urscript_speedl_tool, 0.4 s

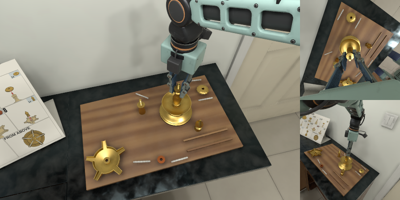R 62 505 370, -1 100 1, 83 1 -55, 24. Base. Camera 657, -4 83 55, 100 5 0

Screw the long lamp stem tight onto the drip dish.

speedl(in_tool([-0.003, 0.001, 0.000, 0.00, 0.01, 2.13]), a=5)
rq_move(235)
set_base([0.000, 0.000, 0.000])
